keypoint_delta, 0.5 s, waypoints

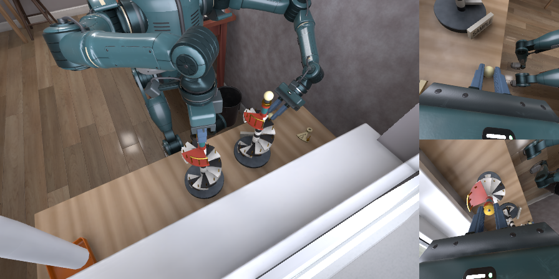R -24 403 297, 0 100 0, -18 0 98, 22. L 244 651 569, -62 71 -33, -47 0 88, 22. Base. Camera 677, -1 82 57, 100 1 0

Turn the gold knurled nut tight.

R500502499493500484508500516 L500500500510500480489500518 B500500500
